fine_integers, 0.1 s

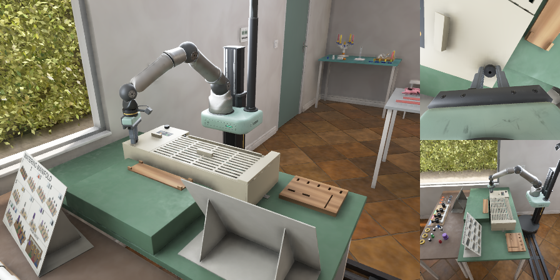R 673 -82 137, 0 0 -100, 90 44 0, 26. Base. Camera 1563 928 688, -76 -51 -40, -54 84 -2
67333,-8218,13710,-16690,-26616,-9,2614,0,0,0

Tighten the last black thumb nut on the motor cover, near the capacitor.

67355,-8198,13718,-22117,-22313,-13,1918,-2,10,1
